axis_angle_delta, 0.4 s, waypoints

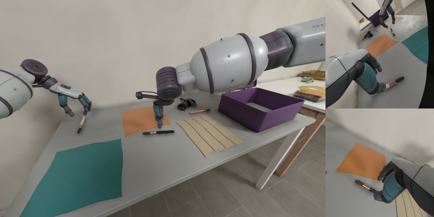R 756 -145 883, 0 1 -100, 99 -17 0, 42, tips 22 27 153, 30 88 155, 6 89 154. L 947 265 892, 1 0 -100, -9 100 -1, 42, tips 21 -27 153, 30 -89 154, 6 -90 154. Base. Head -16 28. Camera 278 -25 1213, 85 -24 -47, -28 -96 0

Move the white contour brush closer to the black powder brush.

right position: 0.0 0.2 -3.6; rotation: -0.37 -0.93 0.00 0.6; gripper: 3.9; thumb: 0.0 0.1 0.0; index: 0.0 -0.1 0.0; middle: 0.0 -0.2 0.0
left position: 0.4 0.9 -4.1; rotation: 0.68 -0.20 -0.71 0.8; gripper: 3.0; thumb: 0.1 -1.0 -0.1; index: 0.0 0.7 -0.1; middle: 0.0 0.3 0.0
base: 0.0 0.0 0.0
